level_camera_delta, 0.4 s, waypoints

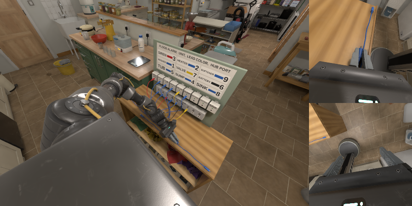R 510 304 -136, 0 100 0, 67 0 -74, 110. L 143 728 343, 59 64 -50, -64 -1 -77, 11. Base. Head 48 47. Camera 746, 0 73 68, 100 0 0

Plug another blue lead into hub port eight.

R501500502500500500500 L497485506501499500489 B500500499 E499500
